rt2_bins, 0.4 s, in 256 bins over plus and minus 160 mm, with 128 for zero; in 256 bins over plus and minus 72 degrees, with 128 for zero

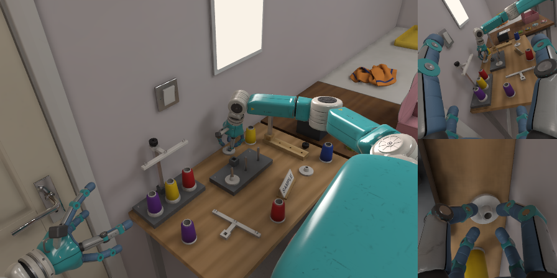R 626 -411 42, 24 -4 -97, 61 -77 18, 36, tips 0 -25 123, 24 0 124, 0 25 123, -24 0 123. L 462 245 325, 5 -99 -11, -94 -9 33, 126, tips 0 73 123, 73 0 123, 0 -73 123, -73 0 123. Base. Camera 5 450 821, 53 -62 -58, -79 -61 -5

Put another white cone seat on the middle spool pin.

0 131 128 113 128 128 128 210 128 134 129 122 128 128 128 123 128 134 128 128 128 128 128 128 128 128 0 128 128 128 128 128 128 128 128 128 128 128 128 128 128 128
